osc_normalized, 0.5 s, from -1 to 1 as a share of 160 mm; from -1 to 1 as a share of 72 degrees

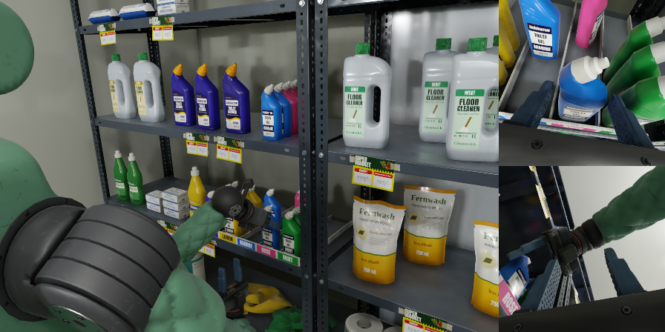R 713 -46 -2, 0 0 100, -97 26 0, 55. L 833 -125 99, 75 -23 -62, -29 -96 0, 69. Base. Camera -236 -583 642, 86 41 -29, 41 -91 -6

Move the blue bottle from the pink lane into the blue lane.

[0.000, -0.001, 0.000, 0.000, 0.000, 0.000, 0.00, 0.112, -0.034, -0.010, -0.007, -0.020, -0.006, -0.26, 0.000, 0.000, 0.000]
